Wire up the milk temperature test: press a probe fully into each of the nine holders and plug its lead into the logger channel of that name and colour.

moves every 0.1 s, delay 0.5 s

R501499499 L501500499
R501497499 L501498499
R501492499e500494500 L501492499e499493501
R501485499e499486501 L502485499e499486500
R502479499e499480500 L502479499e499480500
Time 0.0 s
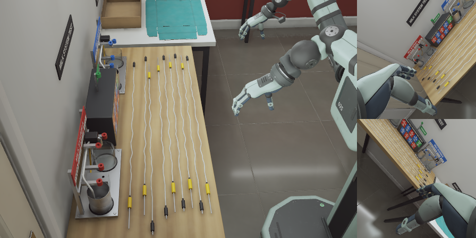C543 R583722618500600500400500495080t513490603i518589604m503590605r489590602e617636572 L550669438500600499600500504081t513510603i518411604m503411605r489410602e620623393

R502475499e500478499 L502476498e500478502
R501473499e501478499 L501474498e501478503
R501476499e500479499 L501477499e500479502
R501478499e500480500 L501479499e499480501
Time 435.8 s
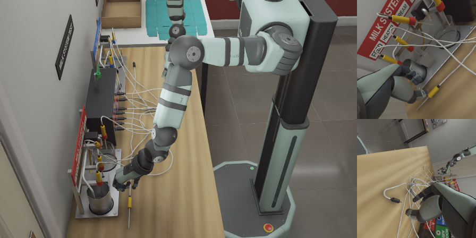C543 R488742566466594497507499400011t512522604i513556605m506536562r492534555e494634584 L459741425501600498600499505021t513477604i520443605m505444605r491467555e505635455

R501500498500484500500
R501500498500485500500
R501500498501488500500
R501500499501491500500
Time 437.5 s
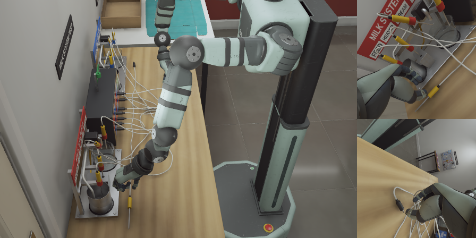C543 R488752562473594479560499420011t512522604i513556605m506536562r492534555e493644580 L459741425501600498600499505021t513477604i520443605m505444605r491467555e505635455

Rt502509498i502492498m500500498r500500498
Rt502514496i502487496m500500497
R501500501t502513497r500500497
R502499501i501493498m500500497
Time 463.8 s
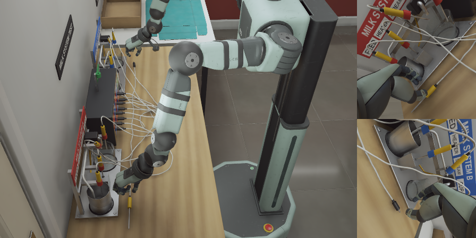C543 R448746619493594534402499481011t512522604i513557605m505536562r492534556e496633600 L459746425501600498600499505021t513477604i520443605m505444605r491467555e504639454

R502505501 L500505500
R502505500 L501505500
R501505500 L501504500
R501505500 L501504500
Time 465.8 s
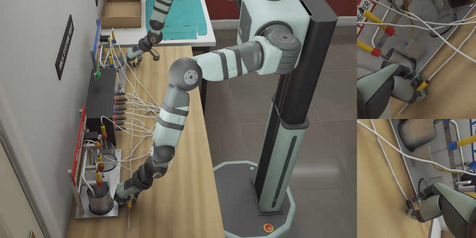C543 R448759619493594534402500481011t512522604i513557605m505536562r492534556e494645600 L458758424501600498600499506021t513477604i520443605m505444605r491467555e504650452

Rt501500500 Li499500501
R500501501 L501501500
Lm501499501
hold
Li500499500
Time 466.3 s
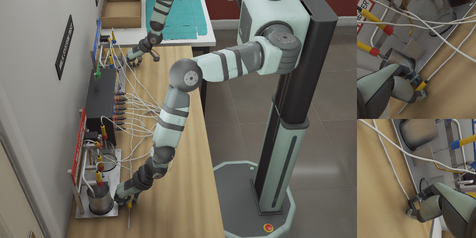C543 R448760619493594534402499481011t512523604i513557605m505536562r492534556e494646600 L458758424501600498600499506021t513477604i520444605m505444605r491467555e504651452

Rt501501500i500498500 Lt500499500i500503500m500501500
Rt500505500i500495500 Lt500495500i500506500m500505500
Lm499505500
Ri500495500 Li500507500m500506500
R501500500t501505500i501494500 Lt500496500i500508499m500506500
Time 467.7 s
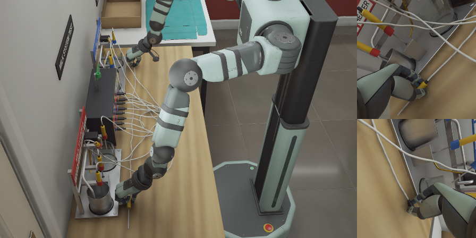C543 R447760619493594534402499481002t512528605i513549607m505536562r492534556e494646600 L457758424501600498600500506010t513474605i520452606m505452606r491467555e504651452

Rt503520492i504481491m500500497r500500498
Rr500498498 Lr500499498
Ri500485494r500498498
Ri503485494
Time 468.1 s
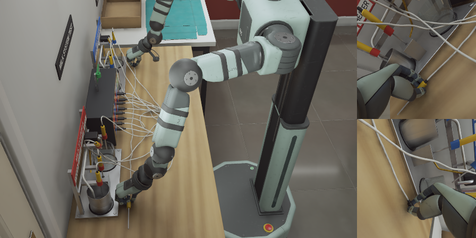C543 R448760619493594534402499481000t512529604i513547606m505537559r492534553e494646600 L458758424501600498600500506008t513472604i521452606m505452605r491467552e504651452

Lr500499498
Rt505519493
Rt504518493
hold
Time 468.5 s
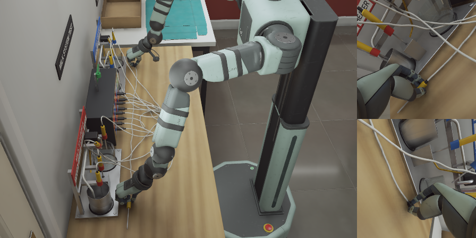C543 R448760619493594534402499481000t511529604i513547606m505537556r492534551e494646600 L458758424501600498600500506007t513472604i521452606m506452605r491466550e504651452

Lr500499499
hold
hold
Rt502511496i500490496
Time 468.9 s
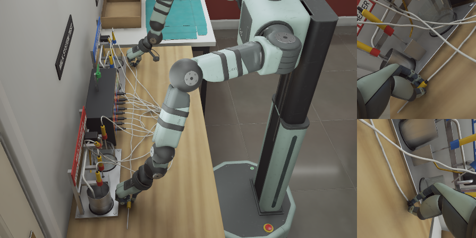C543 R448760619493594534402499481000t511530604i515548606m505537556r492532549e494646600 L458758424501600498600500506007t513472604i521452606m506452605r491465548e504651452

Rt500502500i500498500
Rt500499500i500501500
hold
Rt501500499i501502500
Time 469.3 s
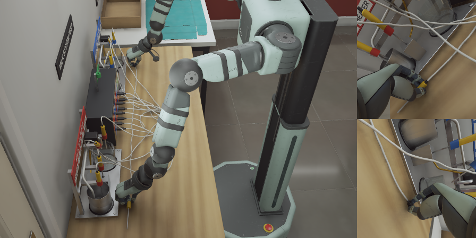C543 R448759619493594534402499481000t511530604i515548606m505537556r492532549e494646600 L458758424501600498600500506007t513472604i521452606m506452605r491464547e504651452

hold
Rt500497499i500506500 Lt503480493
Rt501494500i499511500m500500503r500501503
Rt501493500i498512499m500500504r500501504
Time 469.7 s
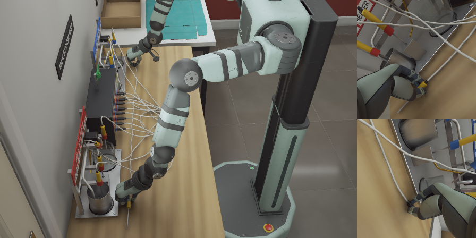C543 R448760619493594534402499481002t511528605i515548606m505537556r492532549e494646600 L458758424501600498600500506007t513472604i521452606m506452605r491464547e504651452

Rt501497501i498511500m500500505r500501505
R500500500i498507499r500501504
R500499500t501502500i498506499m500500503
R501498500t501509498i500494499m500500501r500501501
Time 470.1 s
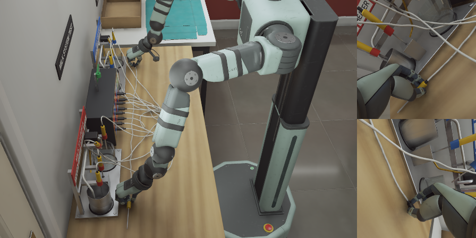C543 R448760619493594534402499481004t511526604i515549605m505537556r492532549e494646600 L458758424501600498600500506007t513472604i521452606m506452605r491464547e504651452

Rt502516496i502485498m500500498r500500498
R500498500t502519494i503480496
Rm500500497
Rt500494502i499505502m500500502r500500502 Lt504480492i497511495
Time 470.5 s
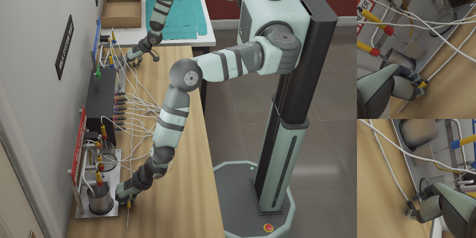C543 R448760619493594534402500481015t512521605i513561605m505536561r492533554e494646600 L458758424501600498600499506007t513472605i521452606m506452605r491464547e504651452

R501499500t500494502i499505502m500500501r500501500
Rt500494502m500501500
Rt499493502i499502501m500500502r500500501
Rt499494501i499501500m500500502
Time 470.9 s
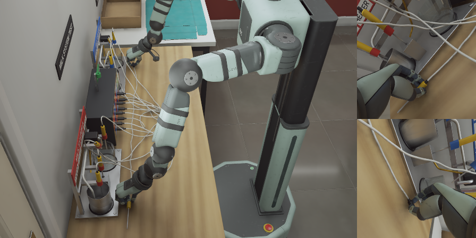C543 R448759619493594534402500481000t513533602i514550603m505536560r492533553e494646600 L458758424501600498600499506007t513472605i521452606m506452605r491464547e504651452

R502491500i499501500m500500502
R502470500
R501456499t500499500e507460503
R502462499e507467502
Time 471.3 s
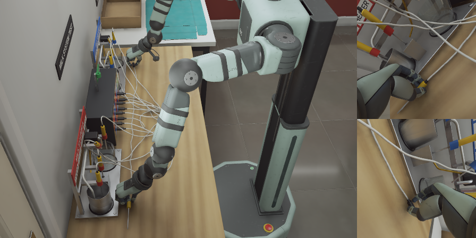C543 R448759619493594534402500481005t513528604i514555605m505537560r492534553e494646600 L458758424501600498600499506007t513472604i521452606m506452605r491464547e504651452

R502476500
R501488500
hold
R501499500
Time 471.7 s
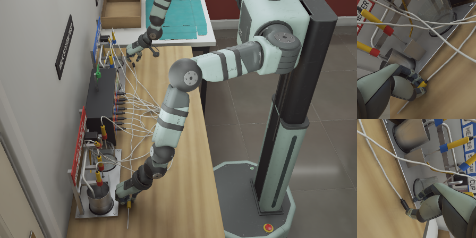C543 R448751619493594534402499481011t512523605i513556605m505537562r492534555e494641600 L458758424501600498600499506007t513472604i521452606m506452605r491464547e504651452

hold
hold
R500512500500499500500
R499526500500497500500
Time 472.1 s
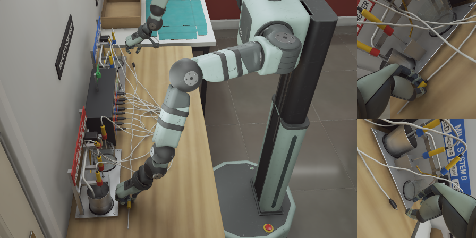C543 R448742619493594534402499481011t512523605i513556605m505537562r492534555e497630601 L458758424501600498600499506007t514472604i521452606m506452605r491464547e504651452

R499535501500497500500
R499535501499497501500
R500526501
R501515500
R501507499
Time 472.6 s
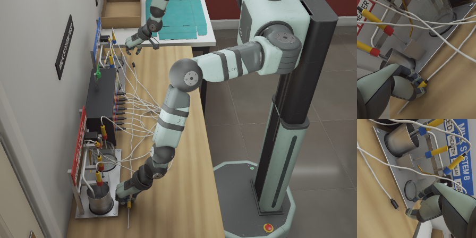C543 R448746619493594534402500480011t512523605i513556605m505537562r492534555e497631601 L458758424501600498600499506007t514472604i521452606m506452605r491464547e504651452

hold
hold
Rt501500500
Rt501502500i500499500
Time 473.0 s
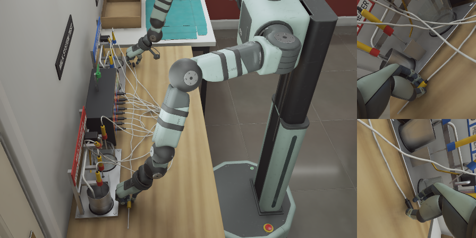C543 R447759619491594533403499477011t512523605i513556605m505537562r492534555e494645602 L458758424501600498600499506007t513472604i521452606m506452605r491464547e504651452

Rt501505500i500495500
hold
Rt501505500i500495500
Rt501506500i501495500
Ri500495500
Rt501506500i500495500
Rt501503499i500498499
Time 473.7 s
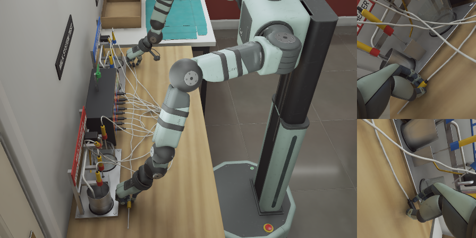C543 R447760619491594533403499477010t512523605i513555605m505537562r492534555e494647602 L458758424501600498600499506007t514472604i521452606m506452605r491464547e504651452

Rt502510497i501492497m500500499r500500499
Rt503517494i503485494m500500497r500500498
Rt504521492i504481492
Rt503519492m500500497r500500497
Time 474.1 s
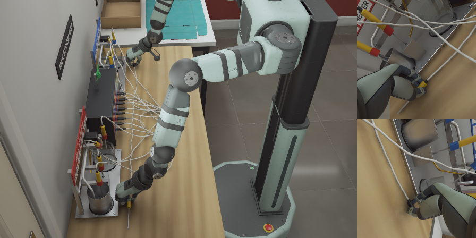C543 R447760619491594533403499477003t511527605i513550606m505537562r492534555e494647602 L458758424501600498600499506007t514472604i521452606m506452605r491464547e504651452

Rt503520492m500500497
Rr500500498
Rm500500497r500500498
Rr500498498
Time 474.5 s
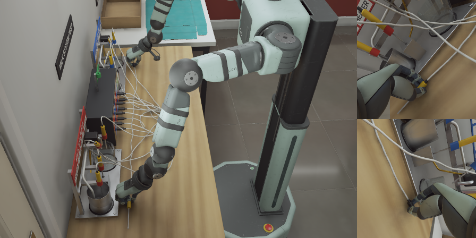C543 R447760619491594533403499477001t511529605i513548605m505537561r492534554e494647602 L458758424501600498600499506007t514472604i521452606m506452605r491464547e504651452

hold
hold
hold
hold
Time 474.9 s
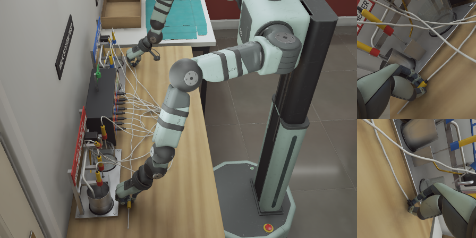C543 R447760619491594533403499477000t511530604i513548605m505537557r492534551e494647602 L458758424501600498600499506007t514472604i521452606m506452605r491464547e504651452

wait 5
R501488499501498500500 L502488501502499500500
R501476497501496500500 L502473503504498501500
R502464495500495500500 L501458505507498503500
R505458493500493499500 L503451509509497503500e505462500
R508457490500490500500 L505449514511496504500
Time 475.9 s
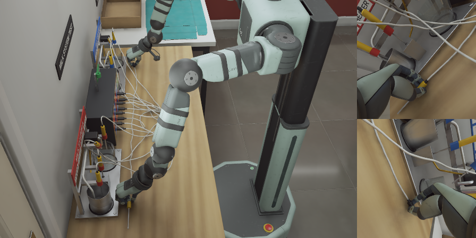C543 R447760619491594533403499477000t511530604i513548605m506537556r492532550e494647602 L458758424501600498600499506007t514472604i521452606m506452605r491464547e504651452

R511462486500488500500 L507451520513496505500
R515472482500486500500 L509455525515496505500
R518480480500484500500 L511457528516495505500
R519485479500484500500 L511458529516495505500
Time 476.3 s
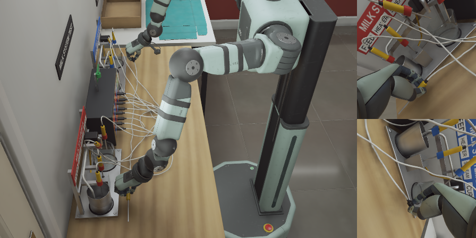C543 R447749618489594533404499471000t511530604i513548605m506537556r492532550e495638601 L458746426498600505600501509007t514472604i521452606m506452605r491464547e505642451

R519486480500484499500 L511458530516495505500
R520487480500484499500 L512459531516495506500
R520487479500484500500e506489503 L512459531516495506500
R520487479500484500500 L511460530516495506500
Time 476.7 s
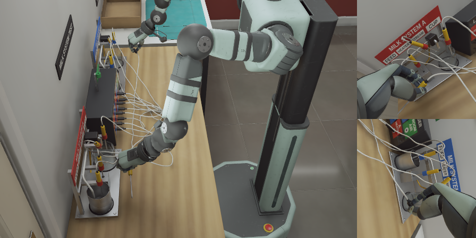C543 R452734611483594530412499453000t511530604i513548605m506537556r492532550e499623599 L461726436490596525599506516007t514472604i521452606m506452605r491464547e509625450

R519487480500484500500 L509461531516495505500e516480503
R519487479500484500500 L504464533517495505500e513484505
R517488478500484500500 L498467536517495506500i497510496e509489506
R512491477500484499500 L490472539517495506500
